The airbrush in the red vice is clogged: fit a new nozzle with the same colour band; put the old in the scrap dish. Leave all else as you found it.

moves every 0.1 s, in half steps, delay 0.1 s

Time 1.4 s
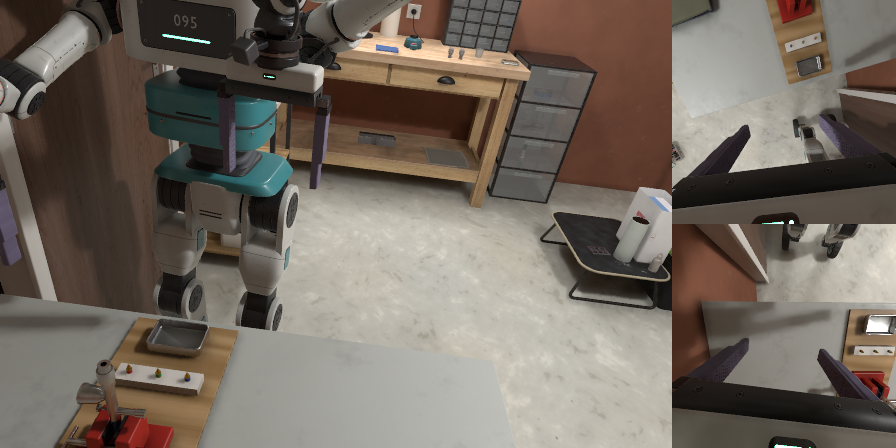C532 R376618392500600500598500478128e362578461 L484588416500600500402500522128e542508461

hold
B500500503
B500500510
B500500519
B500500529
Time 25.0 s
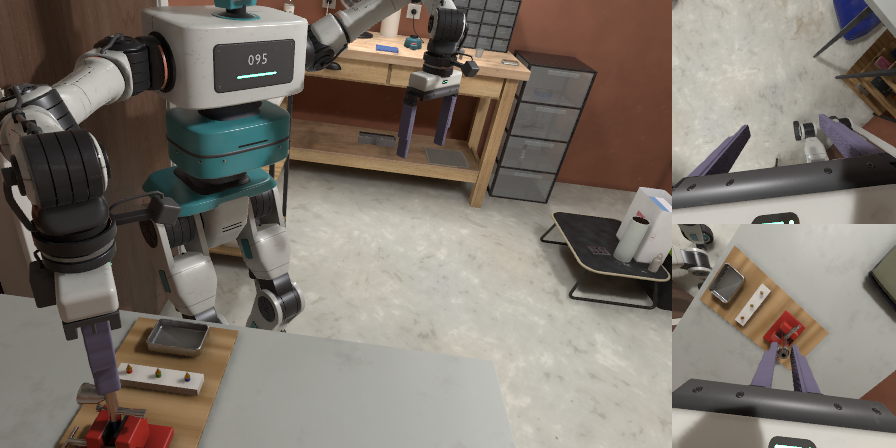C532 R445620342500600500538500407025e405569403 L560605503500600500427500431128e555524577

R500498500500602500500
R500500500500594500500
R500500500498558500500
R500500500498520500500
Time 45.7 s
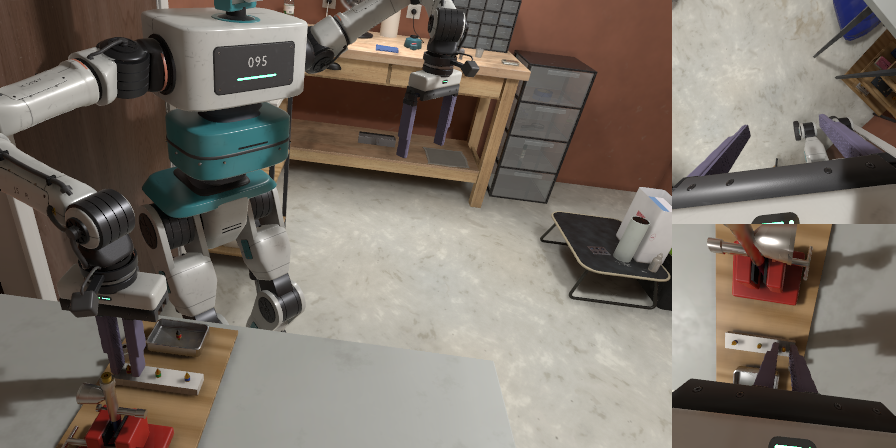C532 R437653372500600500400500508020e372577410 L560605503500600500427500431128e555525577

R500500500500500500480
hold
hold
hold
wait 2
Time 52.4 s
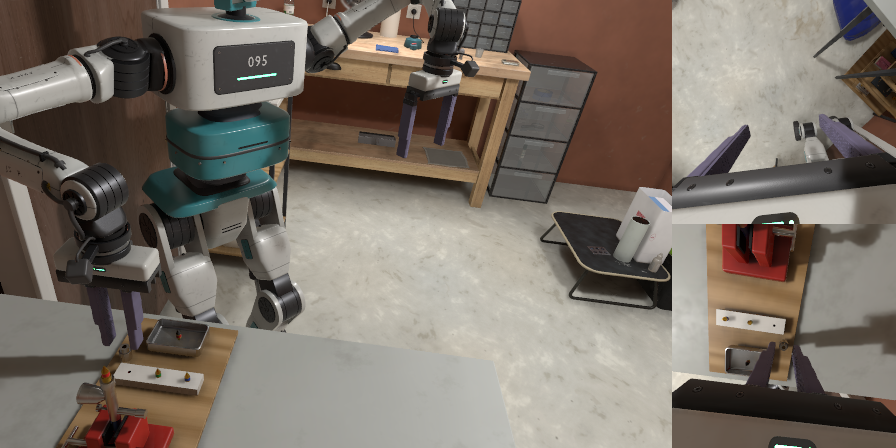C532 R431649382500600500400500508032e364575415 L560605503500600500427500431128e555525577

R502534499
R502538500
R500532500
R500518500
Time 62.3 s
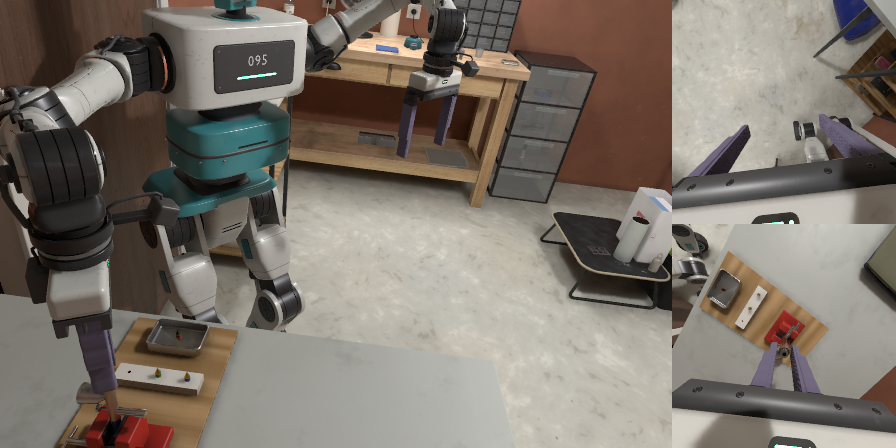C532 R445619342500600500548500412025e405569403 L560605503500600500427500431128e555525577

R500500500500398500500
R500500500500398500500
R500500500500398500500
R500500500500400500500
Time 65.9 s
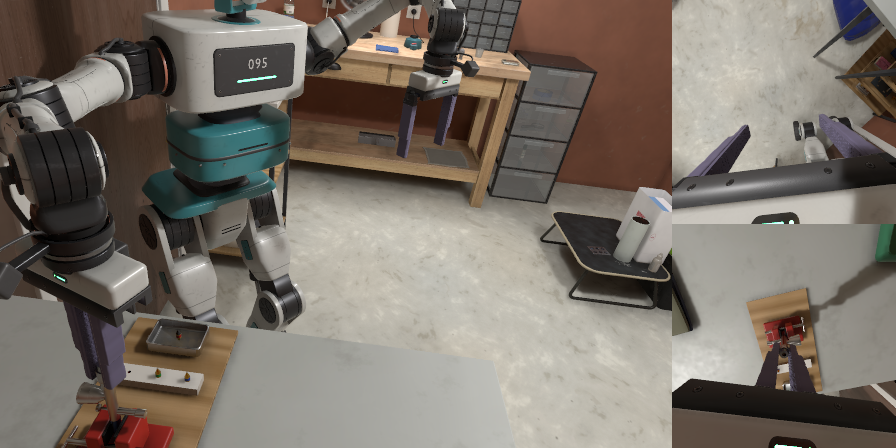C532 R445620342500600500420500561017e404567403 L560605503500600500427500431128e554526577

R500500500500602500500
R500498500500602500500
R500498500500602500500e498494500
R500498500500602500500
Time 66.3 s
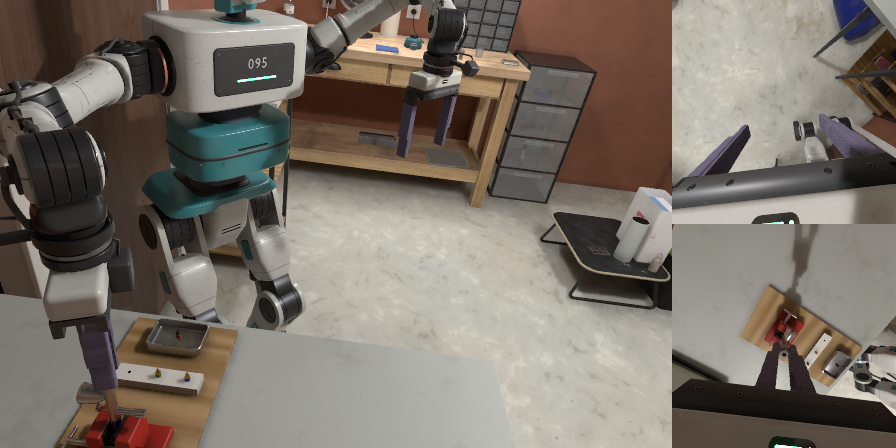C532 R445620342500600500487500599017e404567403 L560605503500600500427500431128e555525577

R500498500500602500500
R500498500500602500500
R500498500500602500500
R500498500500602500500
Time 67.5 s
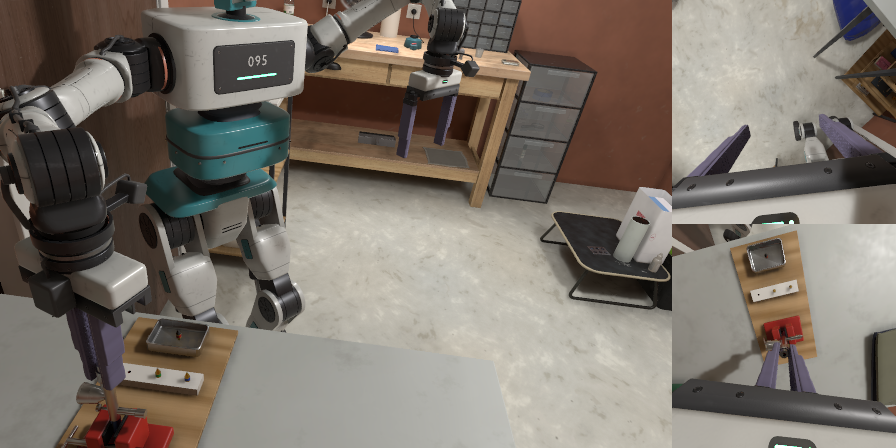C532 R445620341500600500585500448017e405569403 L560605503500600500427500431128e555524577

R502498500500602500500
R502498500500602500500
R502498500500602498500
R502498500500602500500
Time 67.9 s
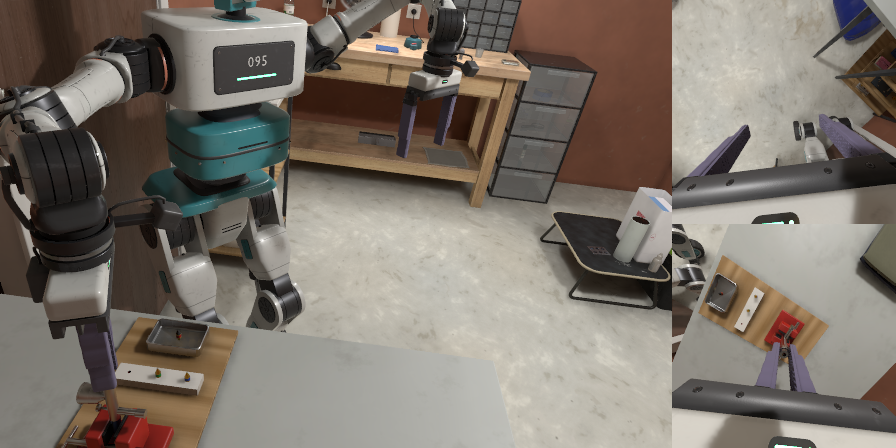C532 R445620342500600500513500401017e405570403 L560605503500600500427500431128e555525577

R502498500500602500500e500498500
R502498500500594498510
R502498500500558498508
R502498500500520500500
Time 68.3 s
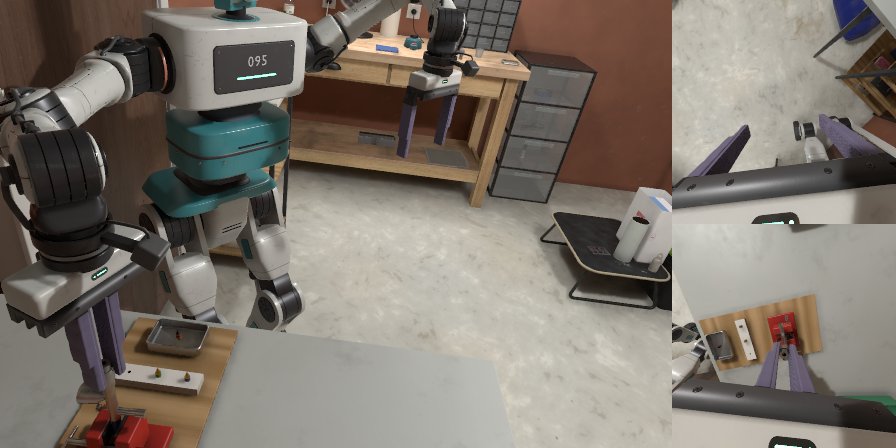C532 R445620342500600500449500414017e405570403 L560605503500600500427500431128e555525577

hold
hold
hold
hold
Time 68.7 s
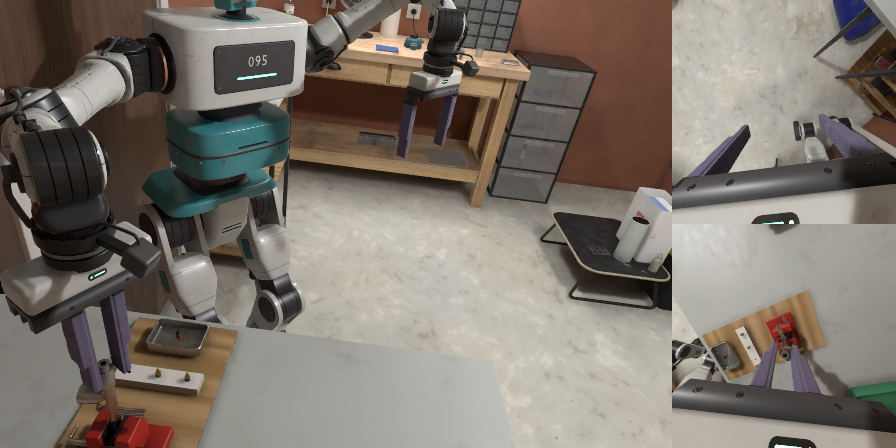C532 R446619342500600500442500419025e406570403 L560605503500600500427500431128e555525577

hold
hold
R498500500500456500500
R498500500500412500500
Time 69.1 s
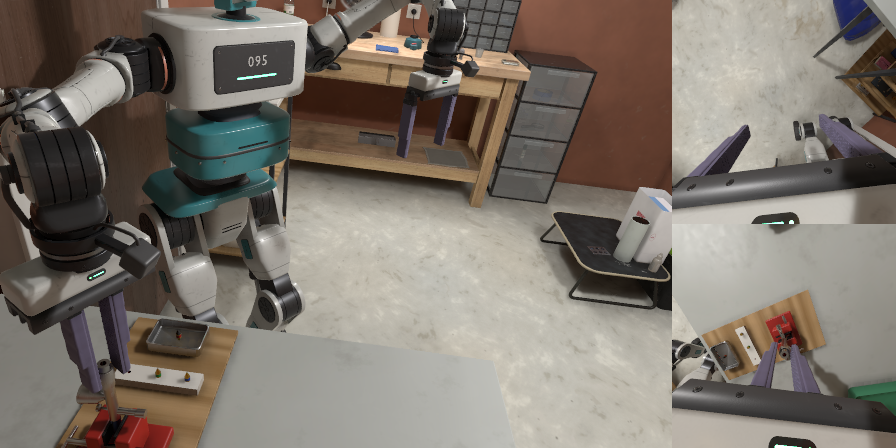C532 R445619342500600500454500411025e405570403 L560605503500600500427500431128e555525577

R500500500500400500500
R502500500500398500500
R502500500500398500500e494494499
R500500500500398500500
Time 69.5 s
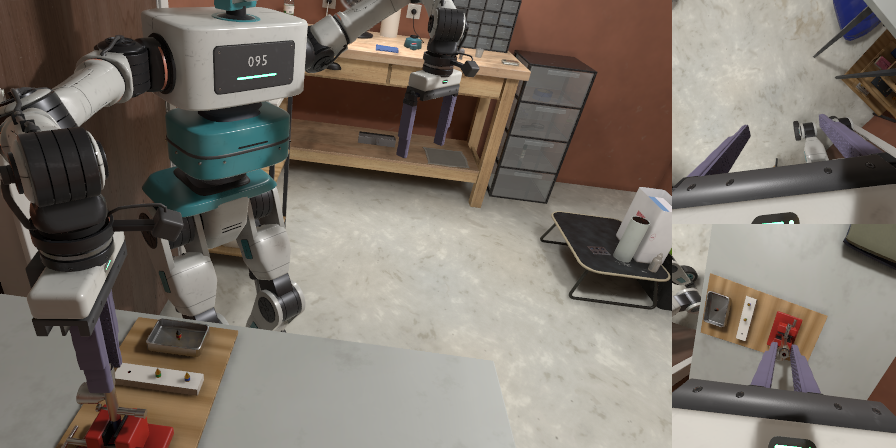C532 R445620342500600500530500404025e405569403 L560605503500600500427500431128e555524577

R499498498500398500500
R500500500500398500500
R502500500500398500500
R500500500500398500500
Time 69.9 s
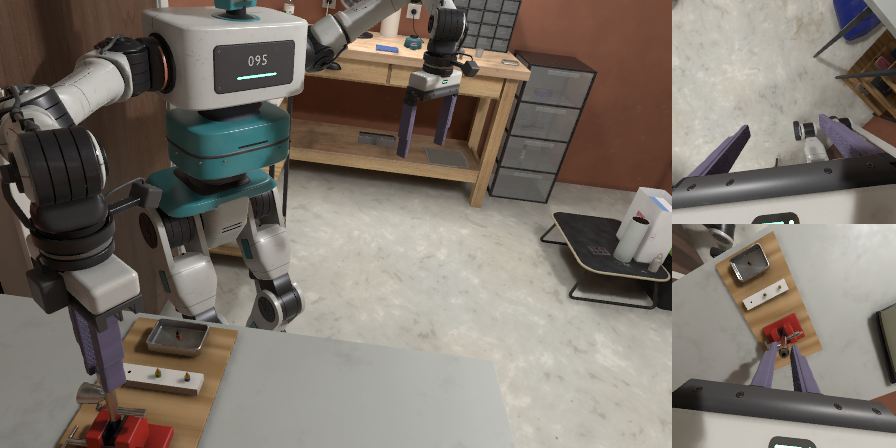C532 R445619342500600500589500454025e405569403 L560605503500600500427500431128e555524577

R500500500500398500500
R500500500500398500500e496492499 Le498500500
R500500500500398500500
R498500500500400500500
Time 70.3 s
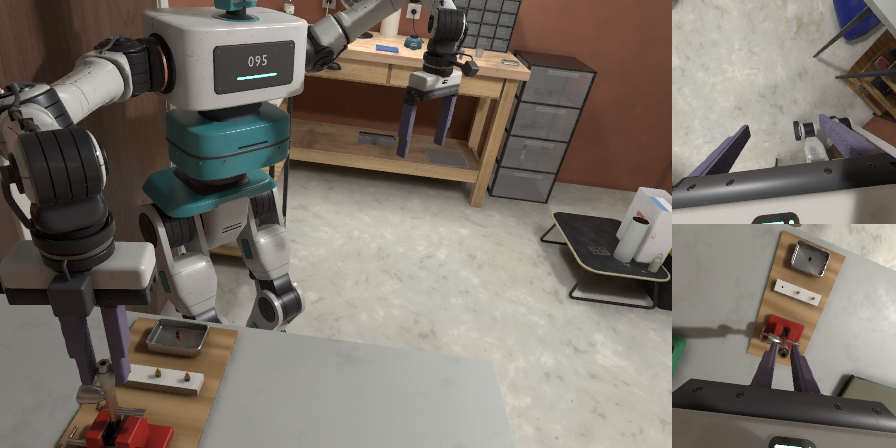C532 R445619342500600500595500530025e404568403 L560605503500600500427500431128e554524577

R500500500500400500500
R500500500500398500500
R500500500500398500500
R500500500500398500500
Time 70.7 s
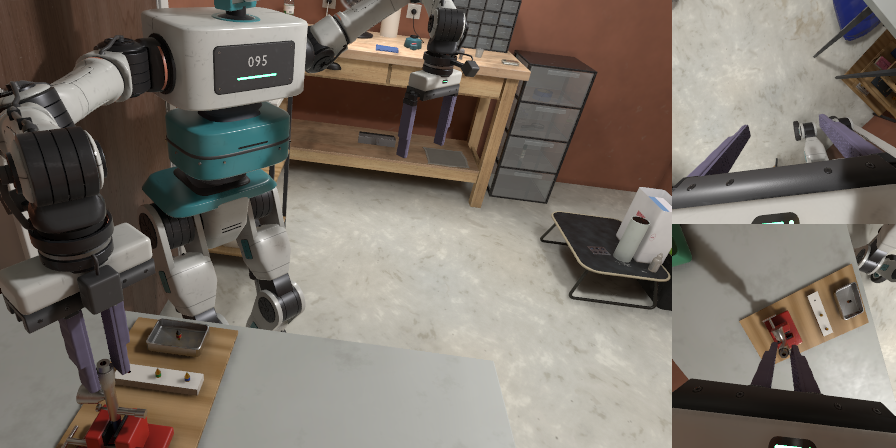C532 R445619342500600500547500588025e404568403 L560605503500600500427500431128e554524577

R500500500500398500500e498492500 Le500500502
R500500500500398500500
R500500500498398500500
R500500500498398500500
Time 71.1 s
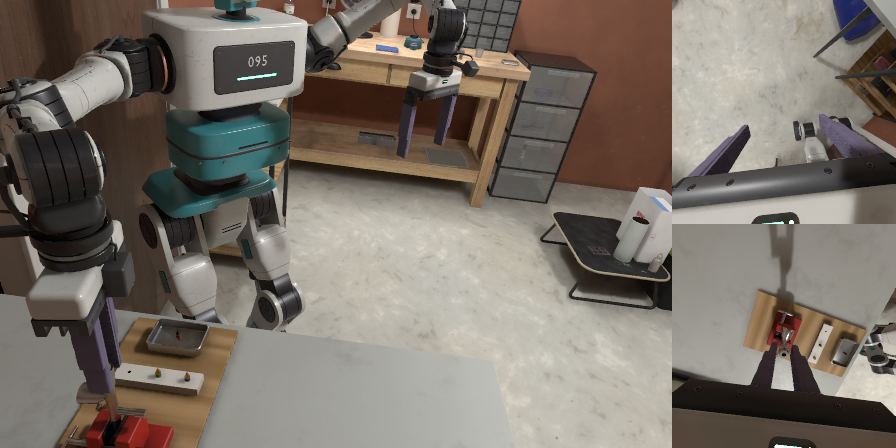C532 R445619342500600500480500598025e404567403 L560605503500600500427500431128e554524577

R498500500500398500500
R500500500500398500500
R502500500500398500500
R500500500500400500500e500490500
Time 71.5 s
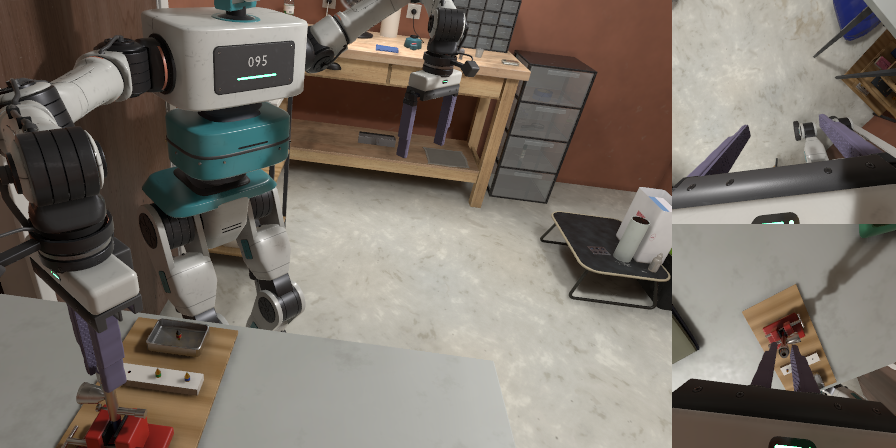C532 R445619342500600500411500546025e404567403 L560605503500600500427500431128e554524577

R500500500500400500500 Le504506501
R498500500498406500500
R500500500500440500500
hold
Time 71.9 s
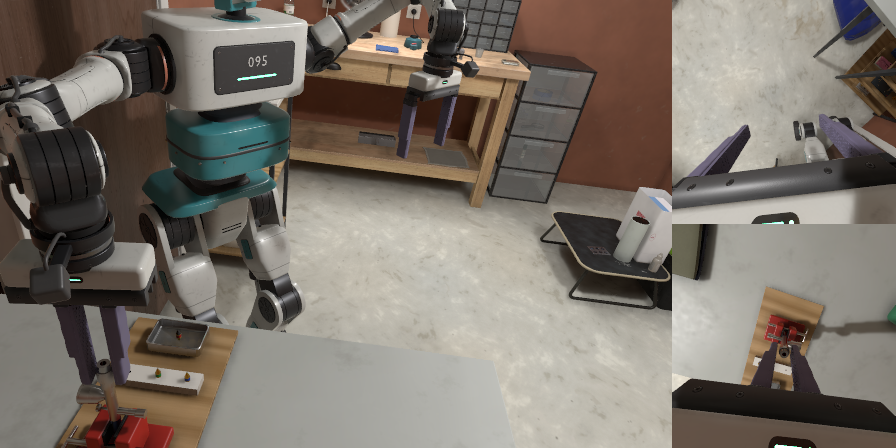C532 R445619342500600500401500487025e404566403 L560605503500600500427500431128e555525577

R500500500500498500500
R500500500500500500475
hold
R500500500
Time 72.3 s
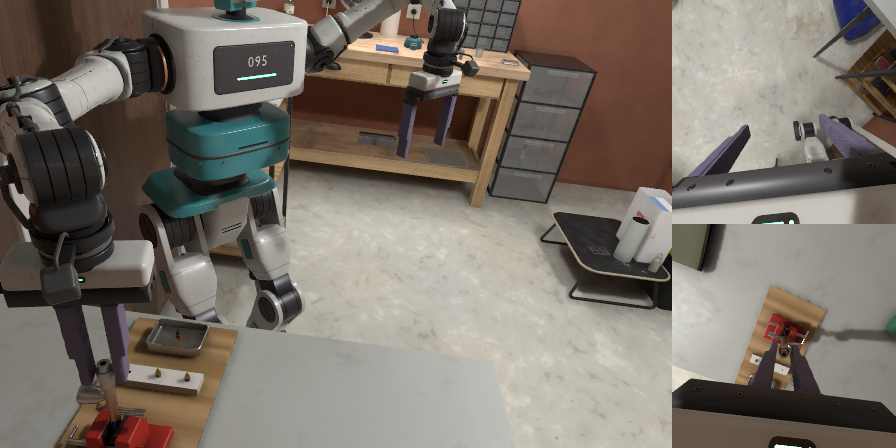C532 R445619342500600500401500483025e404566403 L560605503500600500427500431128e555525577

hold
hold
hold
R500500500500508500500
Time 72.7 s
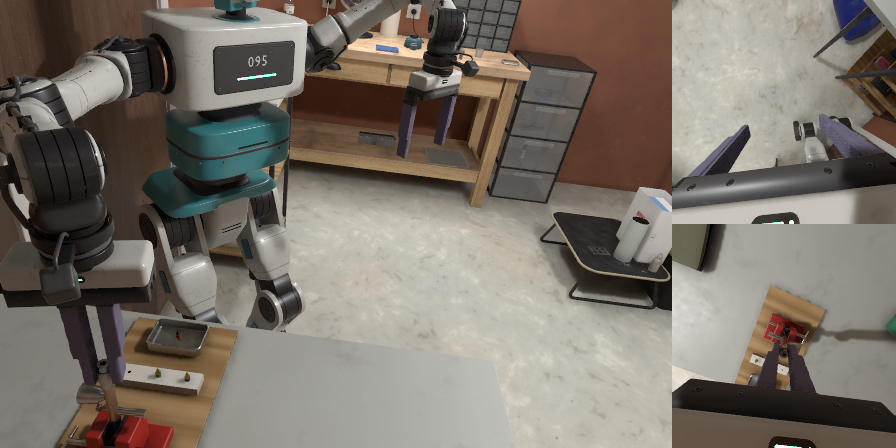C532 R445619342500600500401500483017e404566403 L560605503500600500427500431128e555525577

R500500500500544500500
R500500500500582500500
R500500500500598500500
R500500500500602500500e498496500
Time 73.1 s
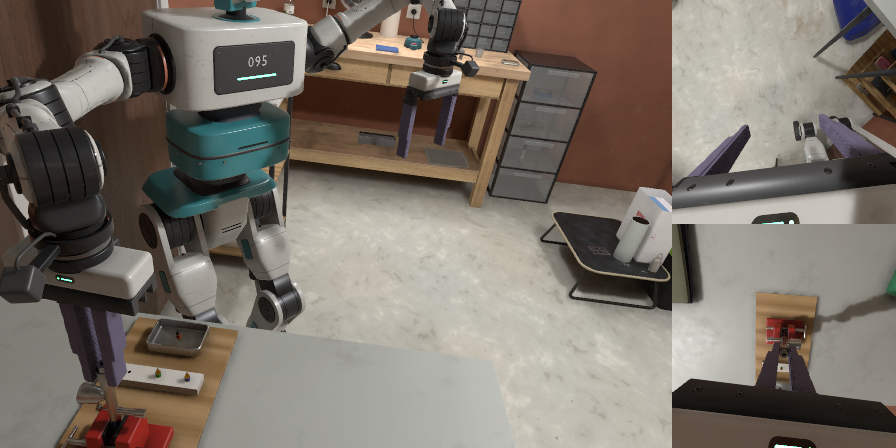C532 R445619342500600500406500535017e404567403 L560605503500600500427500431128e555525577

R500500500500602500500
R500500500500602500500
R500500500500602500500
R500500500500602500500
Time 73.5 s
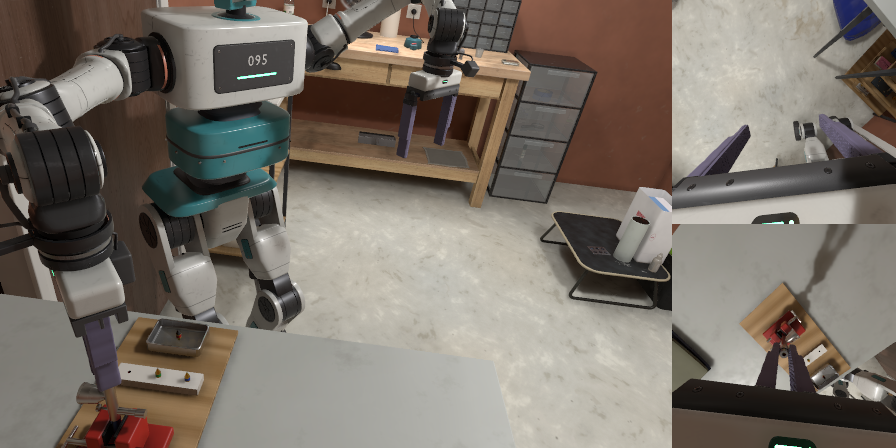C532 R445619342500600500458500591017e404567403 L560605503500600500427500431128e555525577

R500500500500602500500
R500500500500602500500
R500500500500602500500e502496500
R500500500500602500500
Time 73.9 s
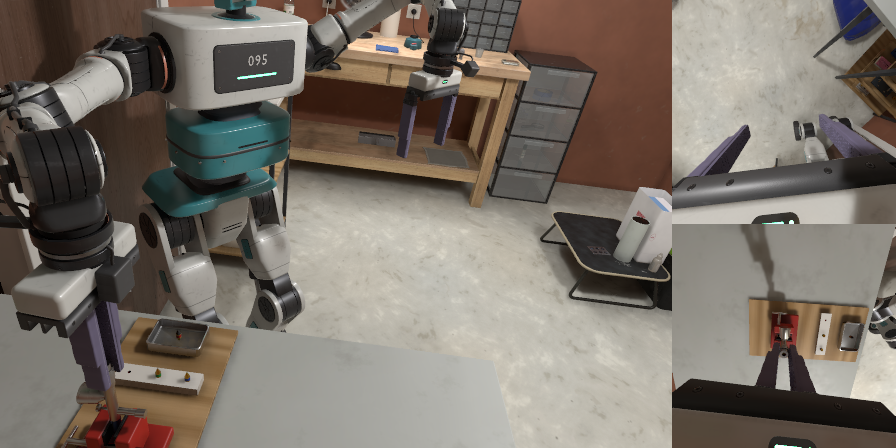C532 R445619342500600500526500597017e404568403 L560605503500600500427500431128e555525577

R500500500500602500500
R500500500500602500500
R500500500500602500500
R500500500500602500500
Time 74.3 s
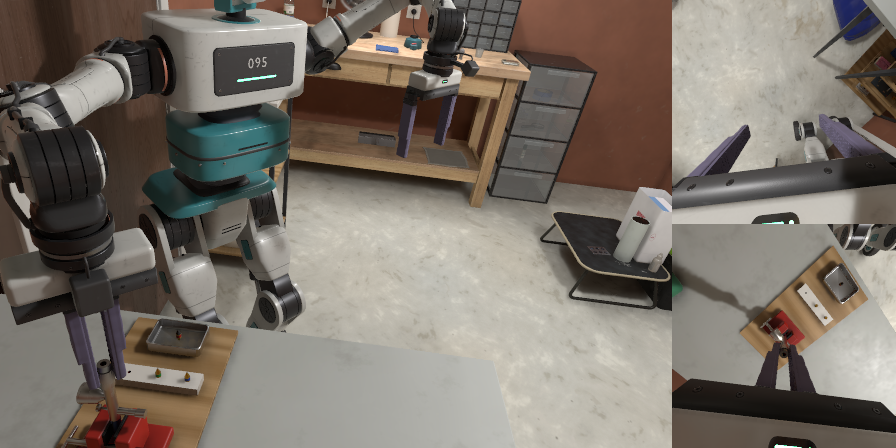C532 R445619342500600500591500541017e404568403 L560605503500600500427500431128e555526577

R500500500500602500500e500496500
R500500500500600500500
R500500500500600500500
R500500500500602500500
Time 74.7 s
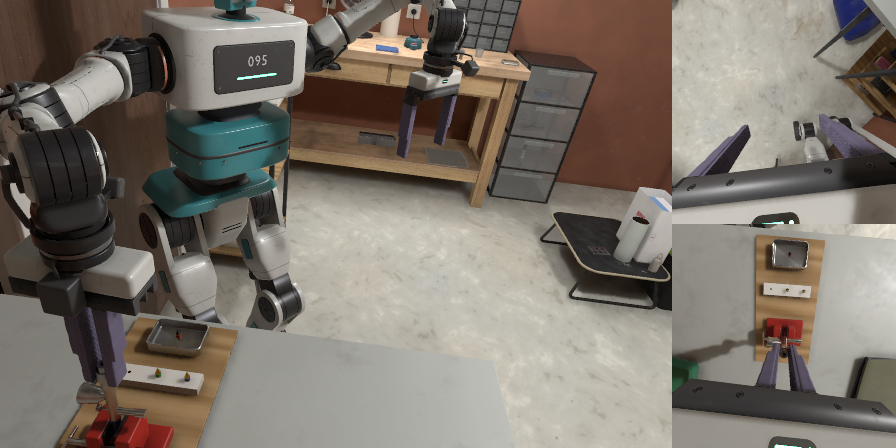C532 R445619342500600500594500465017e405568403 L560605503500600500427500431128e555525577

R500500500500602500500
R500500500500602500500
R500500500500602500500e498500500
R500500500500602500500
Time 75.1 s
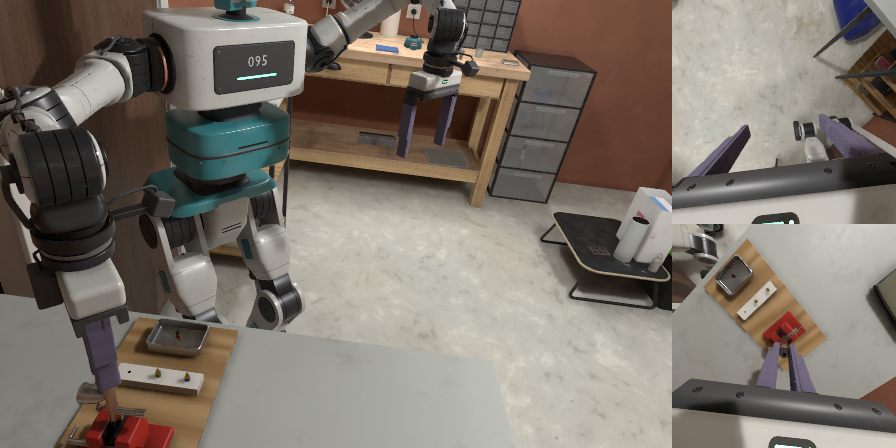C532 R445619342500600500542500409017e405569403 L560605503500600500427500431128e555525577

R500500500500602500500
R500500500500602500500
R500500500500602500500
R500500500500594500510e496500499
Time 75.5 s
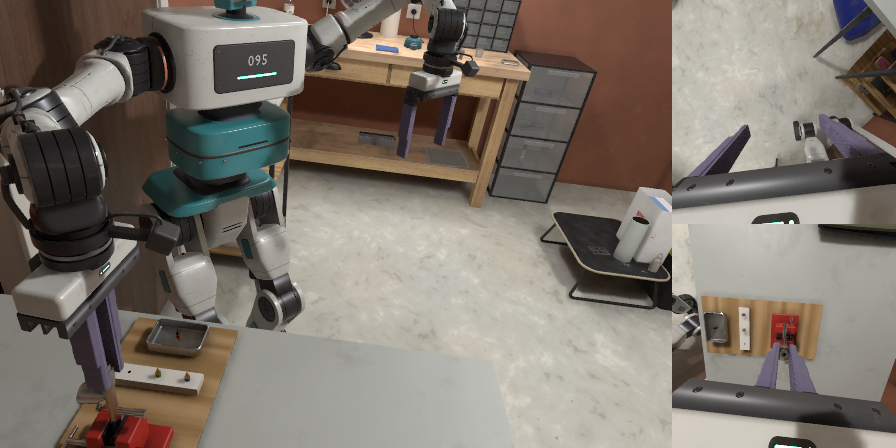C532 R445619342500600500474500403017e406570403 L560605503500600500427500431128e555525577

R500500500500558500508
R500500500500520500500
hold
hold
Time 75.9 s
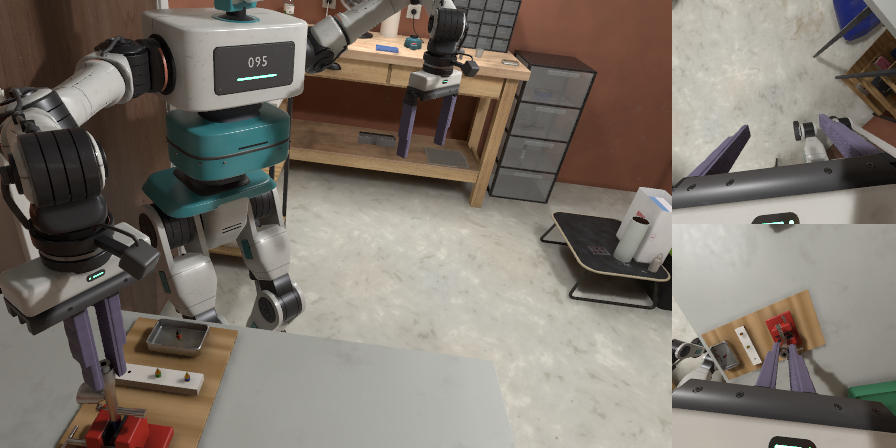C532 R445620342500600500442500419025e406570403 L560605503500600500427500431128e555525577

hold
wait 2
R500500500500456500500
R500500500500414500500
R500500500500400500500
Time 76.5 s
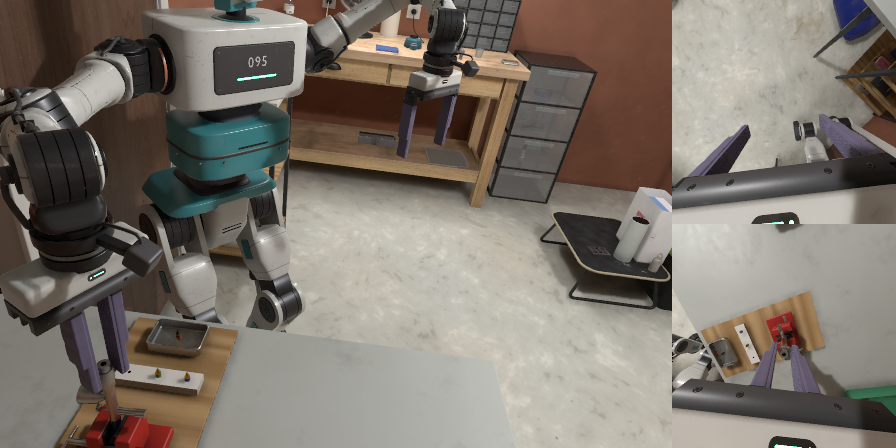C532 R445620342500600500463500407025e405570403 L560605503500600500427500431128e555525577

R500500500500398500500
R500500500500398500500
R500500500500398500500e494494499
R500500500500398500500
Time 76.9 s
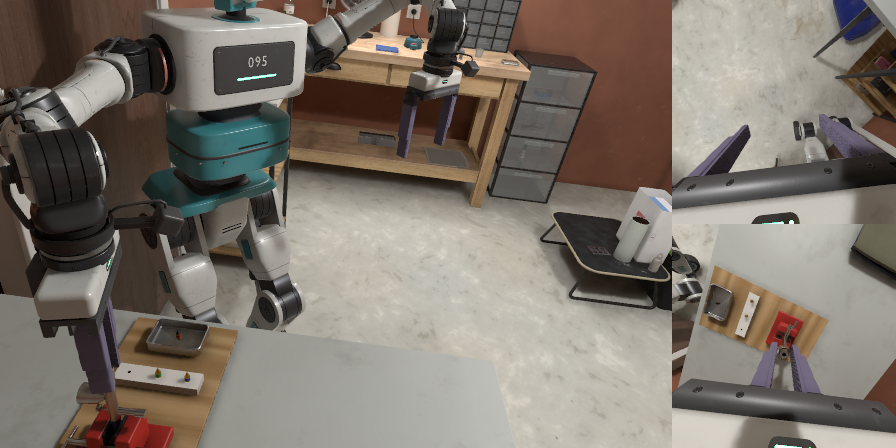C532 R445620342500600500529500404025e405570403 L560605503500600500427500431128e555525577

R500500500500398500500
R500502500500398500500
R500500500500398500500
R500500500500398500500
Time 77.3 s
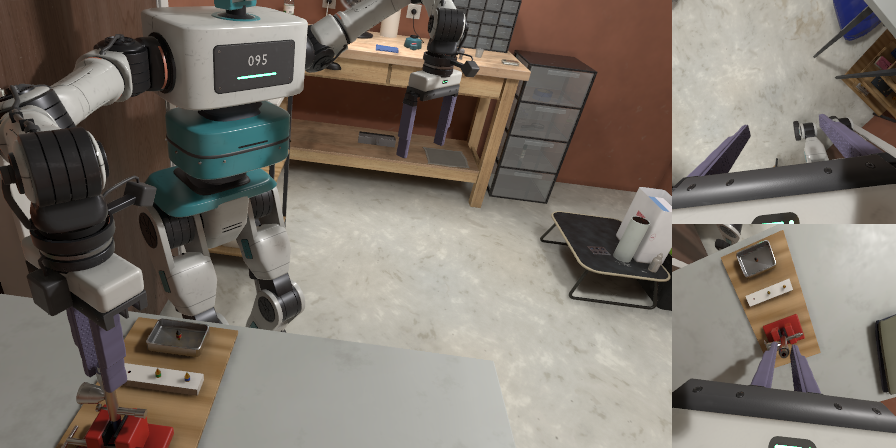C532 R445620342500600500593500462025e404569403 L560605503500600500427500431128e555525577

R500500500500398500500e500492500 Le498500500
R500500500500398500500
R500500500500398500500
R500500500500398500500
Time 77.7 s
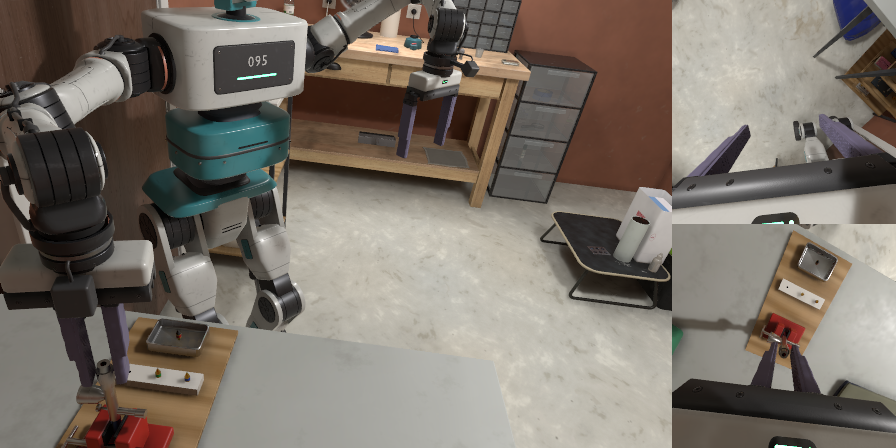C532 R445620342500600500595500530025e404568403 L560605503500600500427500431128e555525577

R500500500500406500500
R500500500500442500500
hold
hold
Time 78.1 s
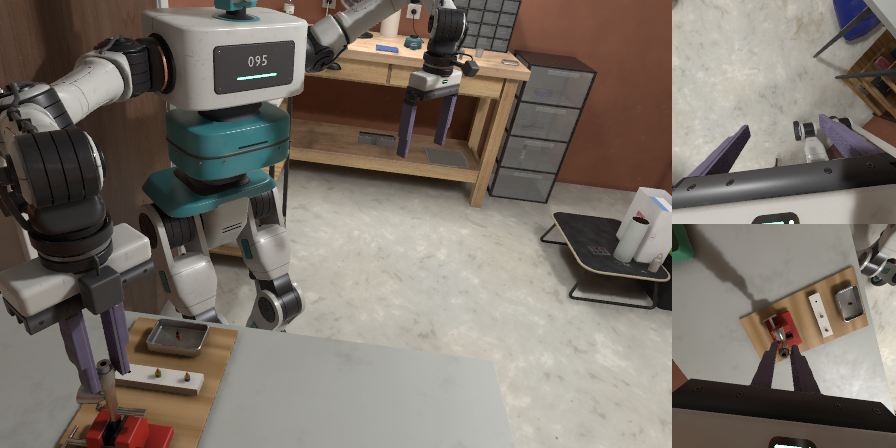C532 R445620342501600500559500581025e404568403 L560605503500600500427500431128e555525577

R500500500500500502489
hold
hold
hold
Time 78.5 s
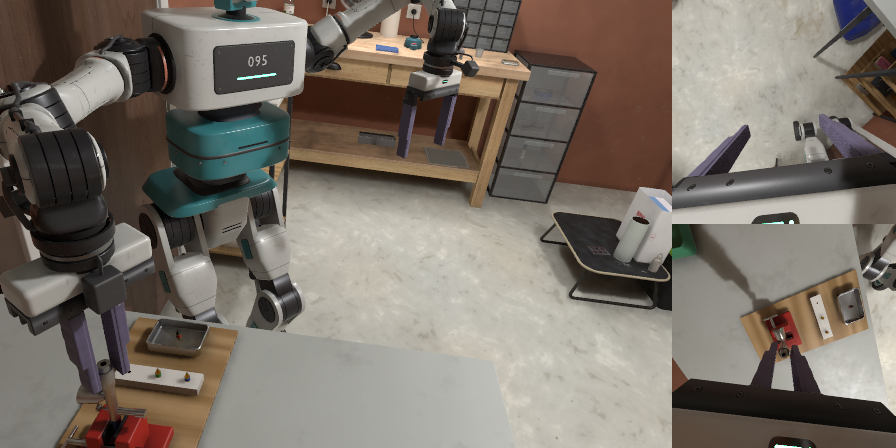C532 R445620342500600500558500582025e405568403 L560605503500600500427500431128e555525577

hold
hold
R500500500500508500500
R500500500500542500500
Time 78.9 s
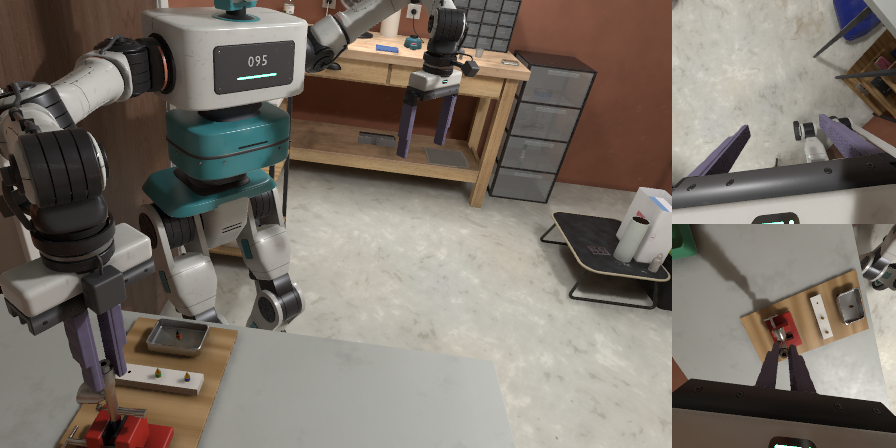C532 R445620342500600500560500580017e405568403 L560605503500600500427500431128e555525577

R500500500500578500500e496496499 Le500502500
R500500500500594500500
R500500500500598500500
R500500500500598500500
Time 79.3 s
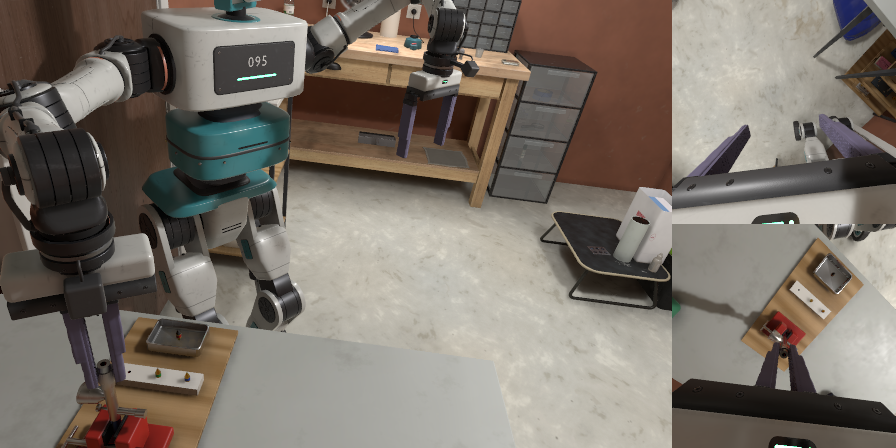C532 R445620342500600500594500535017e405568403 L560605503500600500427500431128e555525577

R500500500500598500500
R500500500500598500500
R500500500498598500500
R500500500498598500500e496498501 Le500500498
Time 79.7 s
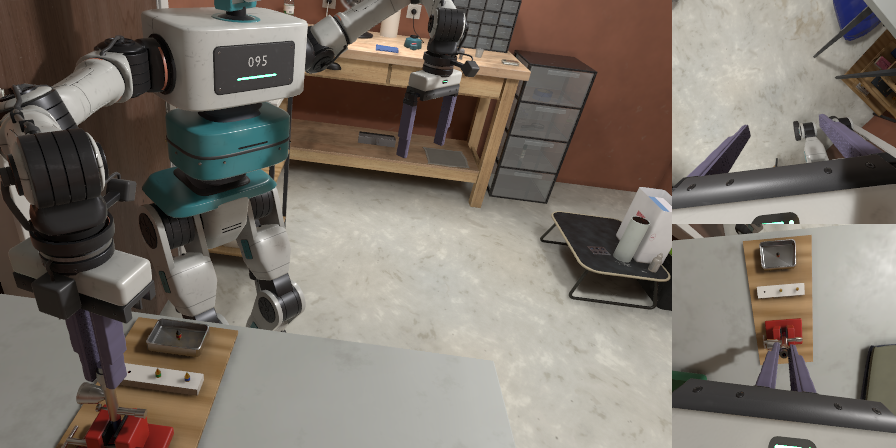C532 R445620342500600500588500452017e405569403 L560605503500600500427500431128e555525577

R500500500500598500500
R500498500500598500500
R500498500500598500500
R500498500500598500500
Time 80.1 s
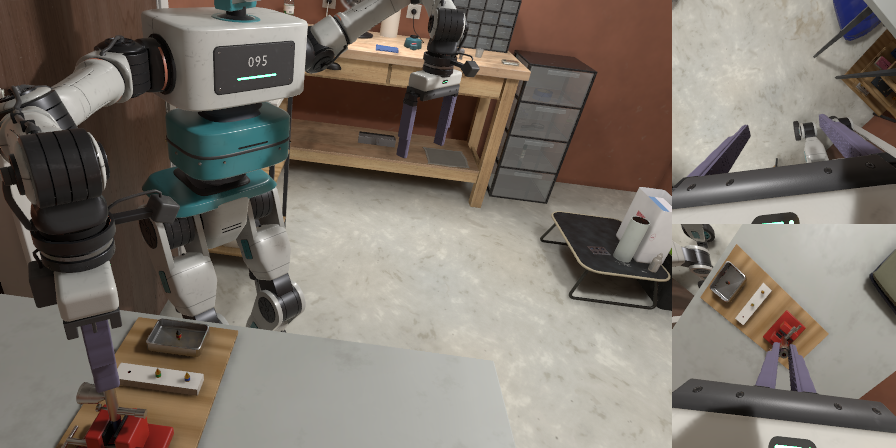C532 R445620342500600500531500405017e405569403 L560605503500600500427500431128e555525577

R500498500500590500500
R500498500500556500500
hold
hold
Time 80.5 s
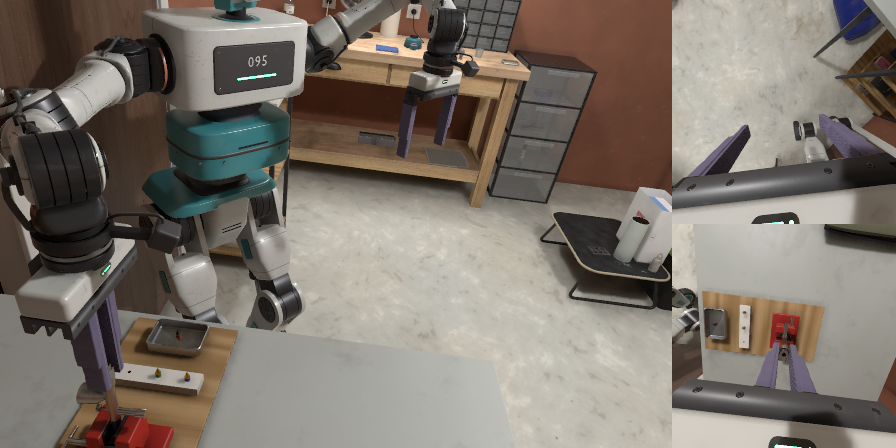C532 R445620342500600500488500401017e406570403 L560605503500600500427500431128e555525577

hold
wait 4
R500496500498542500500e492496498
R500496500498576500500
R500498500500554500500
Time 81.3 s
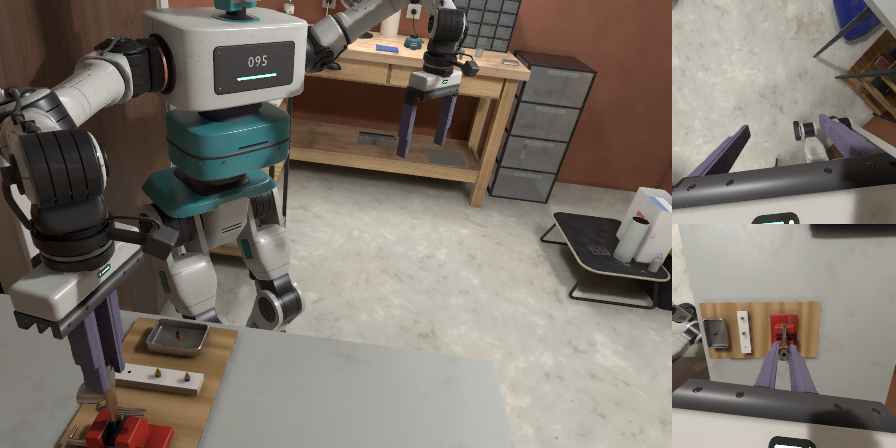C532 R445620342500600500461500408019e405570403 L560605503500600500427500431128e555525577

R500498500500518500500
hold
hold
R500498500500500500527
hold
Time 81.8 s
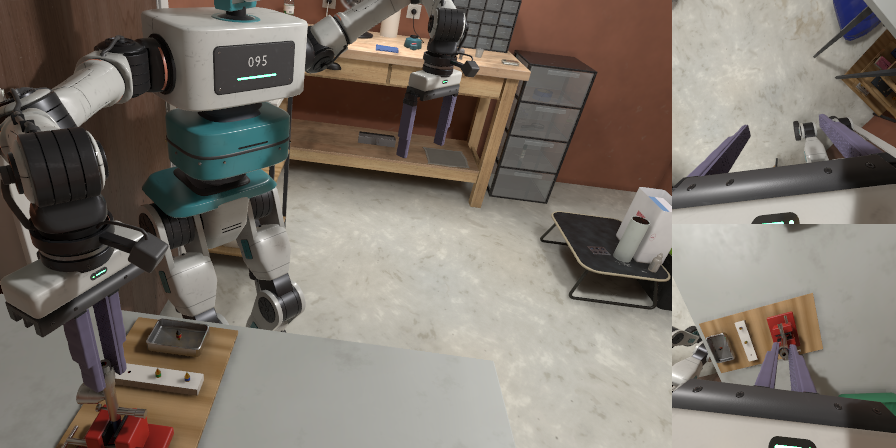C532 R445620342500600500453500412018e405570403 L560605503500600500427500431128e555525577

hold
hold
hold
hold
R500490500
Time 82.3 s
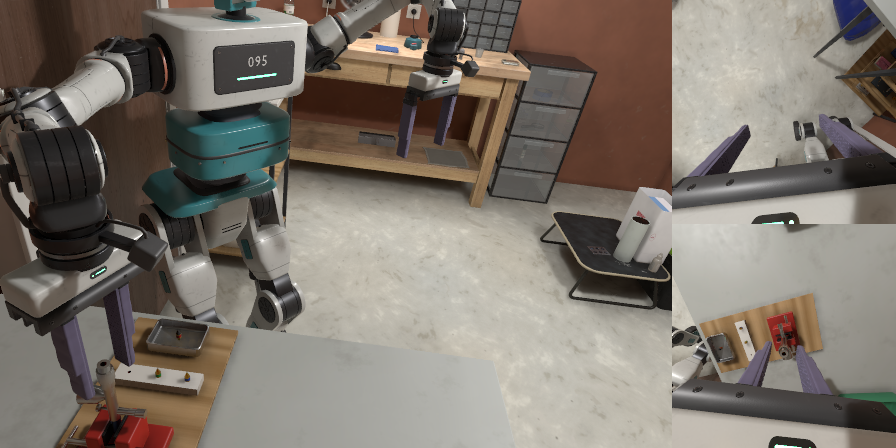C532 R445619342500600500453500412045e405569403 L560605503500600500427500431128e555525577

R500468500
R501446506
R501434515
R503442530500496500500
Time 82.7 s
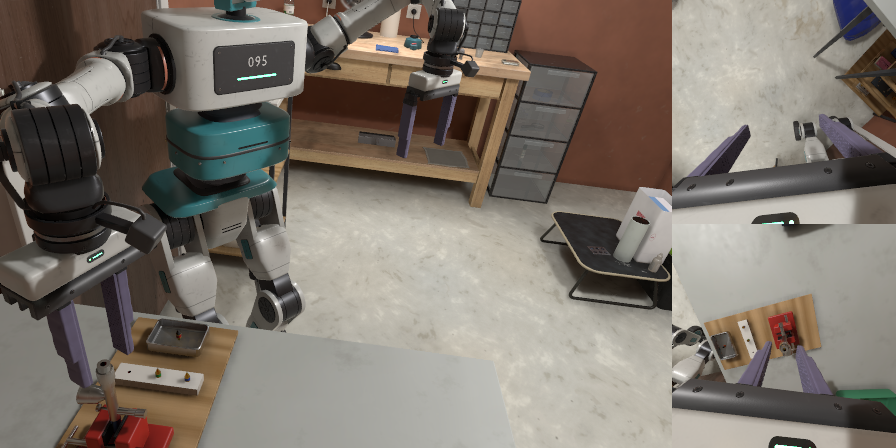C532 R445613342500600500453500412045e406566403 L560605503500600500427500431128e555525577

R504464546500490500500
R503484550500488500500
R503494542502486500500e469508503
R502496527502488500500e481500502
